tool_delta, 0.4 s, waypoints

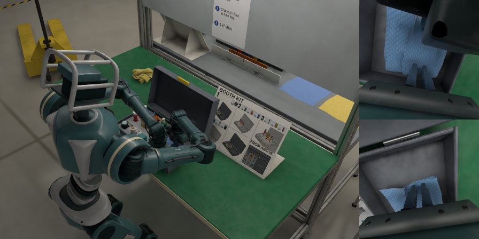R 4 1267 1259, -2 100 -1, 69 1 -72, 12. L -67 1268 1191, 11 99 12, 71 1 -71, 13. Base. Camera 2094, 1 65 76, 100 -1 0

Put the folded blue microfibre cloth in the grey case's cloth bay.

R501495501501499500500 L500495502501499500500 B500500500
